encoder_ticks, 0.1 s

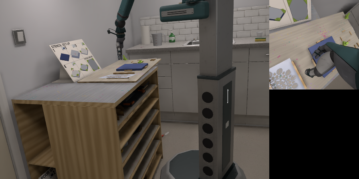R joints 2 67 78 30 45, 628 15 983, -34 44 -83, 60 -58 -55, 55, tips 15 12 124, 21 82 125, 4 81 125. Torso joints 906. Base. Camera -603 1275 1227, 64 -72 -28, -76 -64 -9
2070,2810,2936,2390,2556,55,15,12,124,21,82,125,4,81,125,906,0,0,2048

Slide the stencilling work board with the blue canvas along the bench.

2019,2839,2939,2393,2779,55,15,11,124,21,82,125,4,82,125,906,0,0,2048
